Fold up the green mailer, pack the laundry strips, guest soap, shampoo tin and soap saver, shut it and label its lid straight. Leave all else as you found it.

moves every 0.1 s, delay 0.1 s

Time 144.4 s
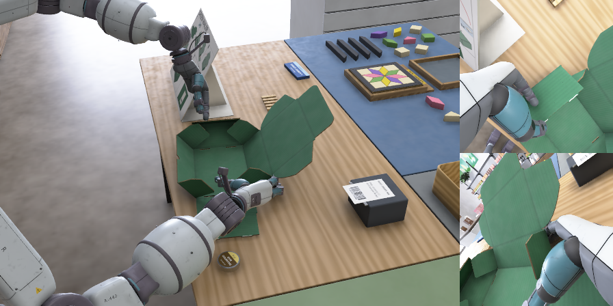C535 R501725530478535591597517517119t521476646i530640647m506640649e409701392 L468707593520555419485420442019t522470653i523415655m509446593e343623646

L499533505496482502500
L498524500498489501500i499495501
L500509499499496500500i499496500
hold
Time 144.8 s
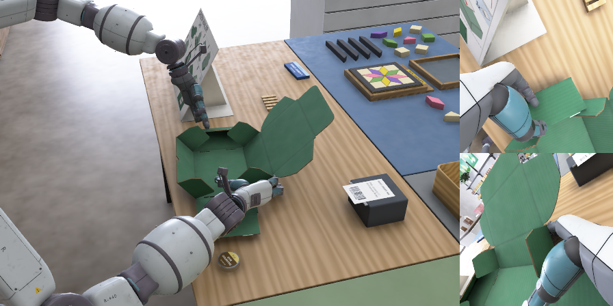C535 R501726530478535591597517517119t521476646i530640647m506640649e408701392 L469716596535552422498417444019t522470653i523415655m509446593e341627646

Ri501499501
Li500498500
hold
R500500499502501504500t500496498i500503498m499504497 L500500501t500504500i499494500
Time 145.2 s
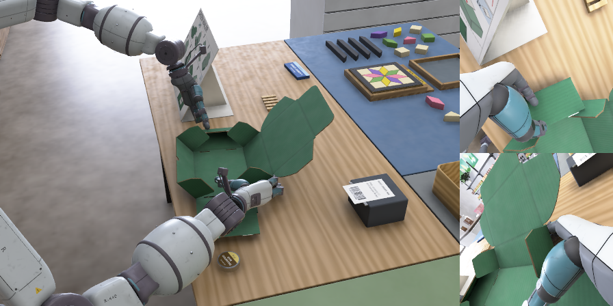C535 R501726530478535591597517517119t521476646i530640648m506640649e409701392 L469716596535552422498417444020t522470653i522414654m509446593e341627646

R501496496505504510500t500493496i500508494m499509494 L501496503t500507500i499489500
R502493494507507514500t499490494i500512491m499509492 L502493504t500510500i498485500
R503492494507508515500t497490492i500513488m498511490 L502492505t500510500i499485500
R504491493506507516500t500489490i500513487m498511488 L502490500i499489500e502493501
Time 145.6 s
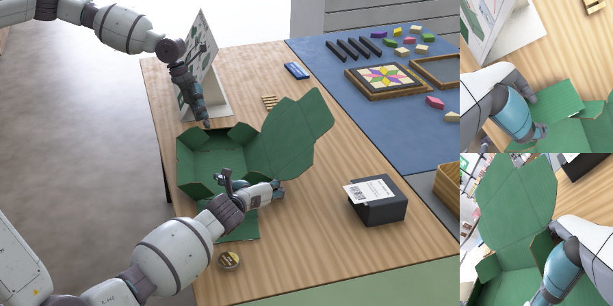C535 R502723528479526594595528513119t521469643i530647642m506647643e407702392 L469715597535552422498417444031t521476653i521404654m509446593e341627646

R505490491504505517500t501493492i499507493m498515486 L502487492
R507491489502503518500i499503498m498513488 L502484484i500502500
R510491487500501519500t501499498i500499501 L502481480i501505500
R510492486499500520500i500499501m496506496 L502475483i501506500
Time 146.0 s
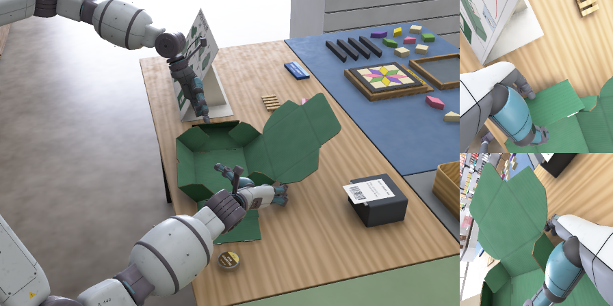C535 R504718525482516597587549508119t521459633i530658632m508660629e406702392 L470709594536552422498417444042t521483653i521394654m509446593e342624647

R511492485499501520500m495504499 L501467491i501504500
R508493486498502520500m494504500 L499466495502502500500e497483503
R504493487498503520500m493503501 L496475491504506499500e501484501
R493494492496505518500m492501501 L493486485507510498500i500501500
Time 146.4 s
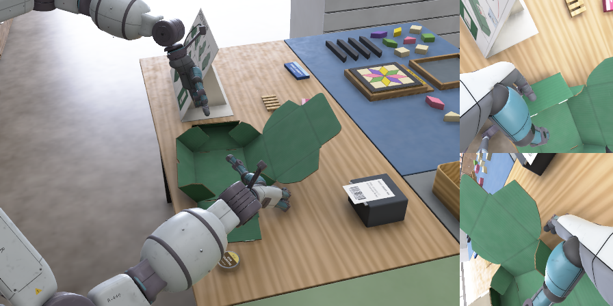C535 R508712520479512597571570507119t521458632i530657633m510662629e412697390 L470696589535553423497418443040t522483653i522400654m509446593e341618647

R480497497492508516500m492500501 L491495480510512497500
R470498501489510514500m492499501 L490499478511513496500
R465498504489511513500m492500501 L489499478511514496500
R470501504491510511500m494500501 L488500478511514496500
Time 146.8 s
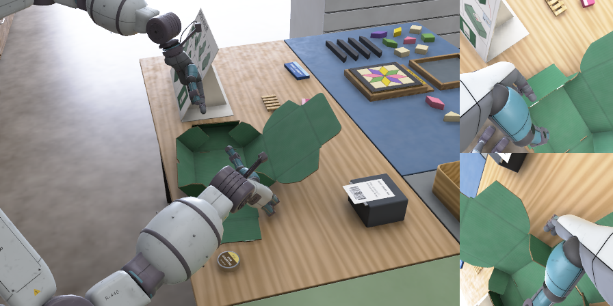C535 R502710518488518598555583491119t521458632i530657633m506660632e413694385 L466693582525562425484427434039t521483653i522401654m509446593e342614647

R479508503493506508500 L489500477511513496500
R492511502496503505500m498501500 L489500477511513496500
R505509500m497503499 L489500477511513497500e509492497
R514507499 L490502477511513497500e512492496
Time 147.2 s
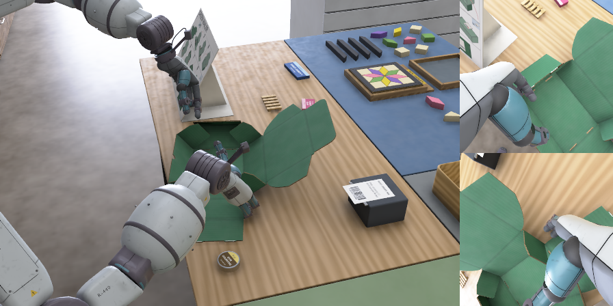C535 R494711518497528596545586476119t521458632i530657633m505655635e412694385 L460693572515573433465440428039t521483653i522401654m509446593e345613646

R518506499m498509496 L492503477511513496500
R520507499m500511495 L494504478511513496500
R520507498m500513494 L495505479511513497500
R520507498m501514493 L497508479511513497500
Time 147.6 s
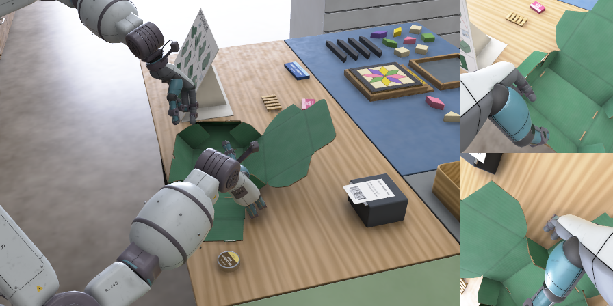C535 R499711518497529596543587475119t521458632i530657633m501651637e416693387 L455694563507583444448455427039t521483653i522401654m509446593e350610645

R520507497m502515492 L500511479512513496500
R516508498m503516491 L503514478512513496500e524499488
R510510499m503516491 L505516479511513497500e525500487
Rm504517490 L506517480511513497500e525502486
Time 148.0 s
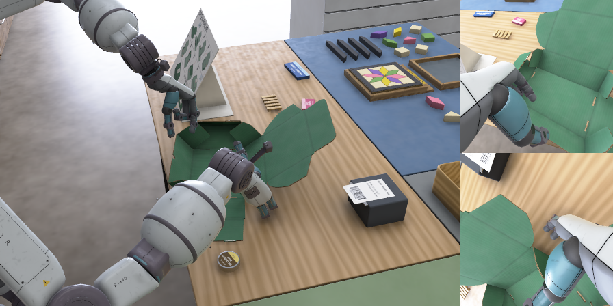C535 R507711517497529596543587475119t521458632i530657633m504653636e419692390 L454699553502592461430473434039t521483653i522401654m509446593e362610639

Rm503517491 L506519481511513496500e524505486
Rm502519490 L506514486509510497500
Rm501519490 L504508493504505499500
Rm501520489
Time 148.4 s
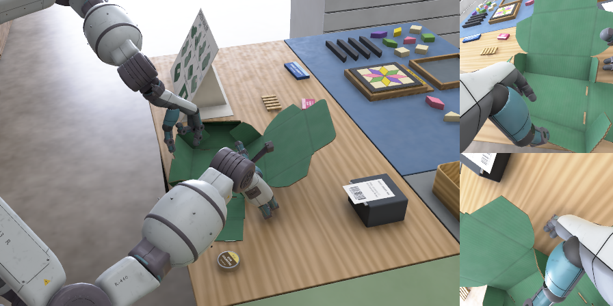C535 R507711517497530595543587474119t521458632i530657633m507653636e419692390 L456705547500596474420485442039t521483653i522401654m509446593e369611635

Rm500521489
Rm500521489
R503510499m499521489 Le498506501
Rm499521488 Le494516503
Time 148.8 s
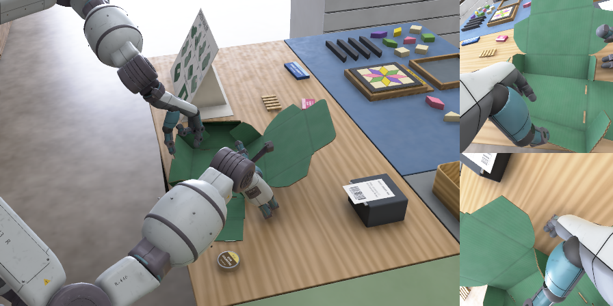C535 R507711518497530595543587474119t521458632i530657633m507655635e419692390 L456706547500597474419485443039t521483653i522401654m509446593e369612635

Rm499522488 Le492524503
Rm499523487 Le491526503
Rm498523487 Le490527503
Rm498524487 L503502501e490527502
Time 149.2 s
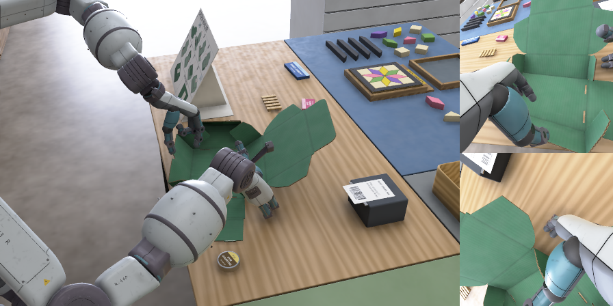C535 R507711518497529596543587475119t521458632i530657633m507655635e419692390 L456706547500597474419485443039t521483653i522401654m509446593e365623636

Rm498524486 Le491526501
Rm498525486 L502502500e492523500
Le495514500
Rm498525485
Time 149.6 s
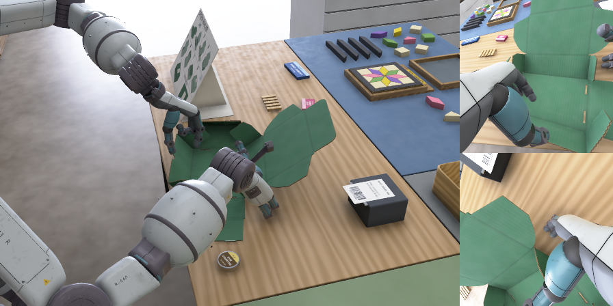C535 R507711518497529596543587475119t521458632i530657633m506655635e419692390 L456706547500597474419485443039t521483653i522401654m509446593e363631636

Rm498525485
hold
Rm498526484
hold
R503503499m498527484e500498496 L500504506500503500500
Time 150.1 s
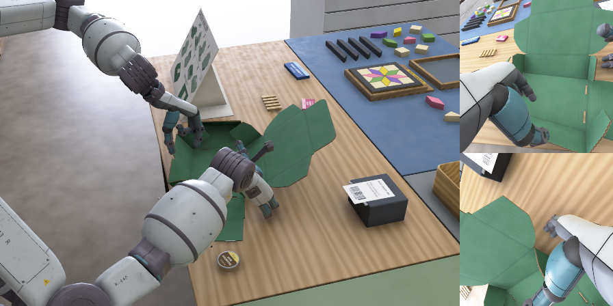C535 R507711518497529596543587475119t521458632i530657633m506656635e419692390 L456706547500597474419485443039t521483653i522401654m509446593e362632636

R503489498m498527483 L497509514500508500500
R492486498501500500500 L494512520500512500500
R475493500501502500500m498512490 L491513521500513500500
R463500501501504500500m498507494 L490513520500512500500
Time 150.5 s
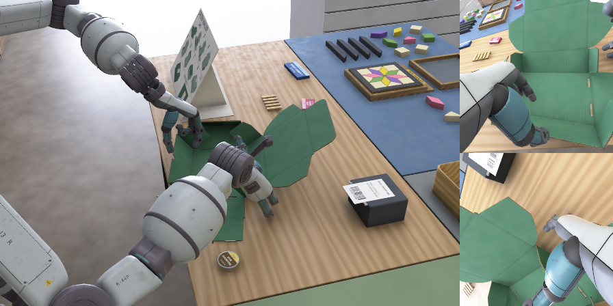C535 R505706517498529596543587475119t521458632i530657633m506680621e420690388 L454710553497597475412485454039t521483653i522401654m509446593e356632640

R459502501502504501500m498501499 L490514519499511500500
R459503502501504501500m498496503 L493518516499509500500e484498507
R461504502501504501500m498492506 L496523513499507501500
R471508502501503501500m498490507 L500526508500504501500
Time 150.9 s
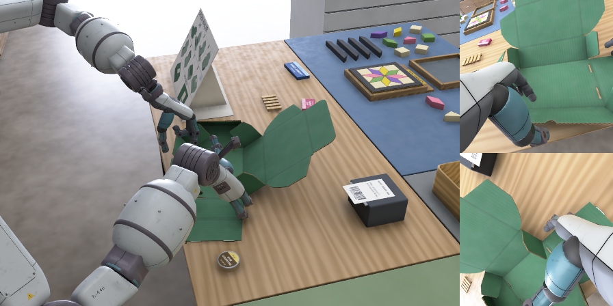C535 R488706517505529596541587472119t521458632i530657633m505679621e411694383 L450716560493597475406485468039t521483653i522401654m509446593e347631644

R487513501m499489507 L502529503
R497518501m499488507e493502498 L506522500
R499520501m498487508 L510511499
R499517502m496491506 L513502500498501504500
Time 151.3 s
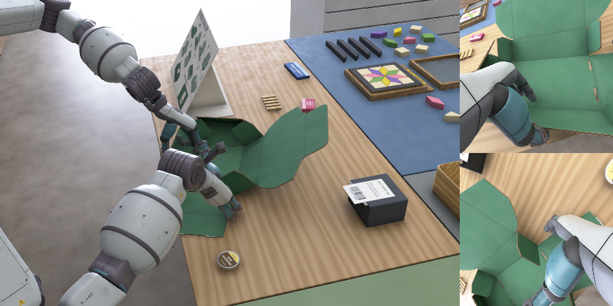C535 R483710517507529595541586471119t521458632i530657633m508661631e406696381 L451726562491597476406484471040t521483653i522401654m509446593e347635642

R498513503m495495504 L512502499496503511500
Rm494501501 L513499499495503515500e526487491
Rm493503499 L513499499495503516500e528488489
Rm493505499 L513499499494504517500e528493487
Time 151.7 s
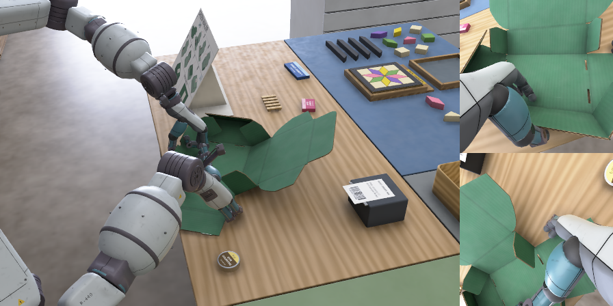C535 R483712516507531595542585469119t521458632i530657633m509651637e406696381 L455726561475592471409468475040t521483653i522401654m509446593e355632640

Rm492506498 L512501498494504517500e528498485
Rm491508497 L514499498495504517500
Rm491509497 L515500498495504517500
Rm490509496 L512504498496503513500
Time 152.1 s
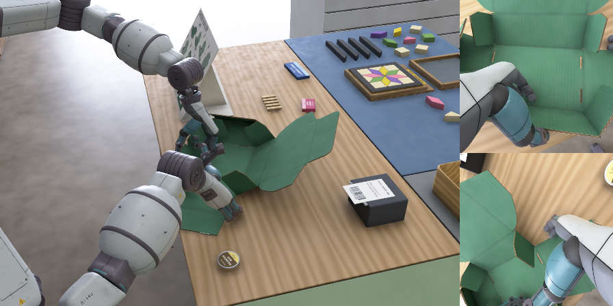C535 R483712517507531595542585468119t521458632i530657633m509652636e406696381 L459725560452580465418444484040t521484653i522401654m509446593e367631634

Rm489510496 L506510499498501506500
R498499497m489511495 L502510500i499498501
R498486488m489512495 Lt501497500i499495501
R501480479505498503500m490511495 L501507497500498501500t501495500i499492501
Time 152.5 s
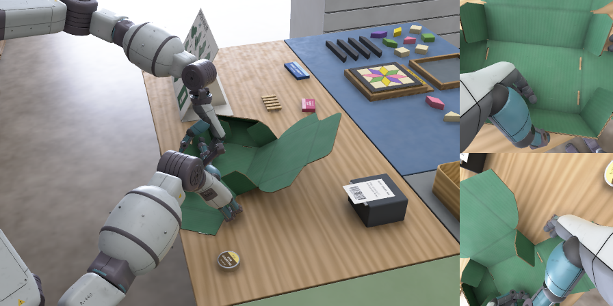C535 R483711516507530595542586470119t521458632i530657633m504658635e406696380 L462726560445575464423438488040t521488653i522407654m509446593e373633629

R504484476505494501500 L504507491500495501500t501493500i499490501
R506492479506491500500m504497501 L507507487500493501500t501492500i499488501
R508497483506490499500m508494503 L508507485500493501500t501492500i499487501e509501493
R509500485505490499500m508494503 L509507486500492501500t502492500i499486500
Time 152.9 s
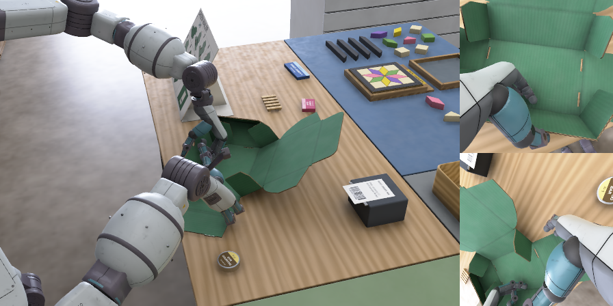C535 R484704507498524597544588480119t521458632i530657633m499663632e405690370 L464726557448575460424438482039t521486653i522407654m509446593e374634628

R509500485505490499500e502486486 L509507486500492501500t502492500i499484500
R509501485505491499500m502498500 L509507485500493501500t502492500i499483500
R509501484504491499500 L509507485500493501500i499482500
R509502483504490500500 L509508485500492501500i499482500
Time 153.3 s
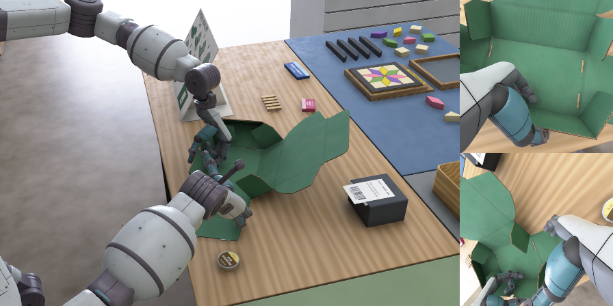C535 R486704500484517597547588492119t521458632i530657633m506658634e405685365 L469726551453575454426438474035t521482653i521406654m509446593e378633625

R511501483504490500500 L509508485500492501500i499481500
R509501487504493500500 L507511488500495501500t502498500
L503515494t502499500i500480500
L499516497499499501500i500478500
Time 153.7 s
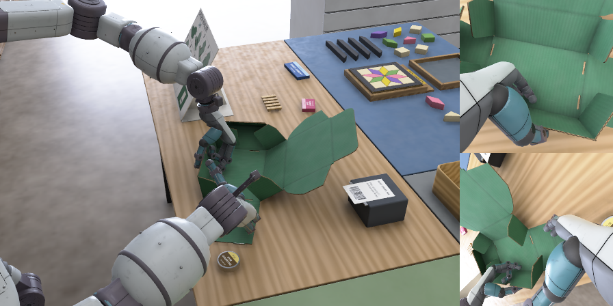C535 R489703494473512595548588503119t521458632i530657633m506658634e406683363 L473726546457576451429438467034t522480653i522407654m509446593e381634623

Lt501499500i499475500
Lt500499500i499473500
Lt501500500i499472499
Lt500500501i499470499
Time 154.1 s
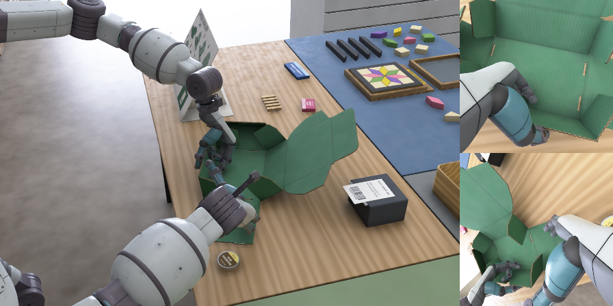C535 R489703494473512595548588503119t521458632i530657633m506658634e406683363 L473726547459576450428439466034t522482653i522408654m509446593e381635623

Li499469499
Lt500499500i499467499
R502499500 Li500466499
R502499499 Li500464498
Lt501499500i500463498
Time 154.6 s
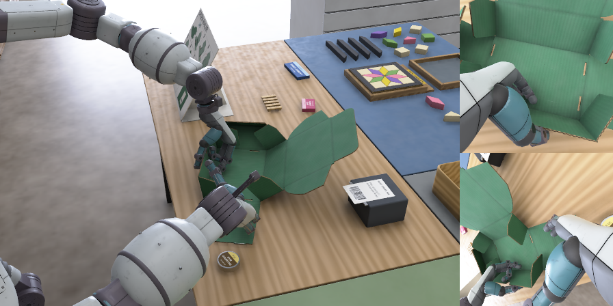C535 R489703494473512595548588503119t521458632i530657633m506658634e406682363 L473726547459576450428439466035t521483653i522408654m509446593e381635623

Li500462497
Lt501500500
Li500461497
Li500460496
Lt501500500
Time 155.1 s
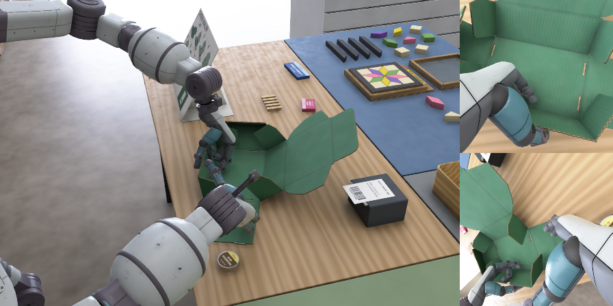C535 R489703494473512595548588503119t521458632i530657633m506658634e406682363 L473726546459577451428439466036t521483653i522407654m509446593e381634623

Li501459495
Li501459495
R496502507499503500500 L500515499497501505500i501458495
R483504521499510500500 L502515501492501509500i501458495
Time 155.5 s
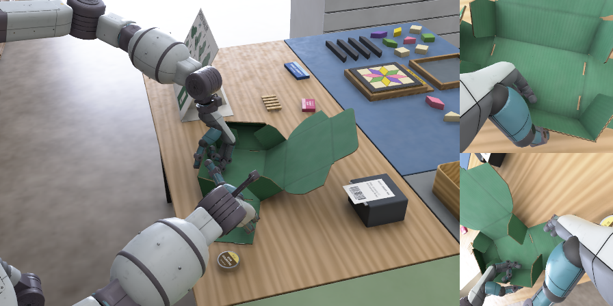C535 R489703494473512595548588503119t521458632i530657633m506658634e406682363 L473726546459577451428439466037t521483653i522406654m509446593e381634623

R471505532500516500500 L503515502488501512500i501457495
R467504537500518501500 L504515503487501513500e508519486
R468503537500518501500 L503515502489502511500
R468504536500518500500 Lt501498500i501457494
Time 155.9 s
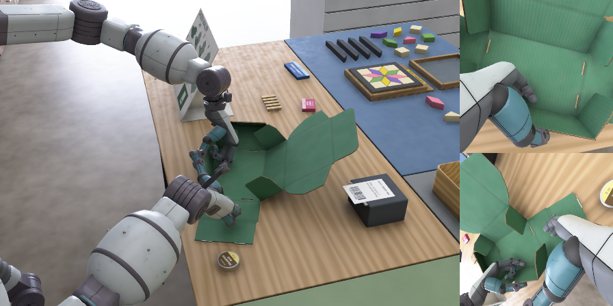C535 R478704505492513599548587492119t521458632i530657633m506658634e399688363 L474725548449564442437427475038t521484653i522406654m509446593e383638620

R477503533501515500500
R498501529 Li501457494
R514502526500502501500
R521503524 Lt500498500i500458494
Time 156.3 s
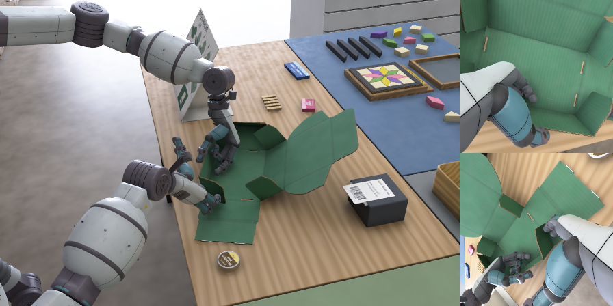C535 R469704520512512599546587484119t521458632i530657633m506658634e392704380 L474725548447560440439424478038t522484653i522404654m509446593e384639618

R518504524
R512502525
R506502526 Lt501497500
R500502527m500500501
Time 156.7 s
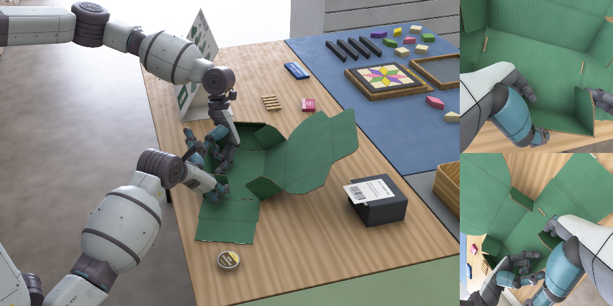C535 R474704530512512599545588484119t521458632i530657633m506658633e397707391 L474725548447560440439424478038t521484653i522405654m509446593e384639618

R498502522
R499503512
R503503496e500498494
R507502475e498490474
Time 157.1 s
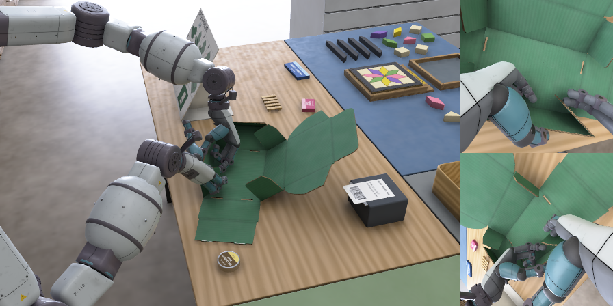C535 R473704538512513598545588483119t521458632i530657633m506658634e397710397 L474725548447560440439424479038t521484653i522405654m509446593e384639618

R507502458m499499500e492485459
R499503451e485482451
R502504458e488482458 Li500458494
R521504476502499501500e503486478
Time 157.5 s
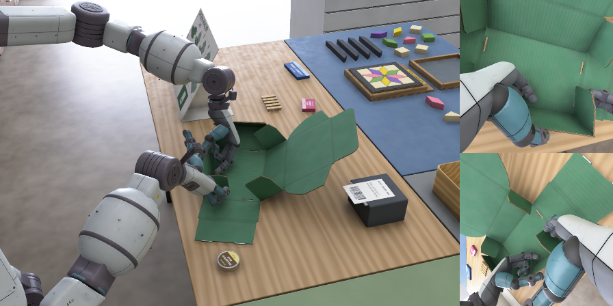C535 R473704522512513598545588483119t521458632i530657633m505657634e394704382 L474725548447560440439424478038t521484653i522405654m509446593e384639618

R538505490503499502500m501501500e516490496 Lt502497500i500458494
R544507496503499502500e520491503 L500516498
R544507495503499502500
R543506494502499502500
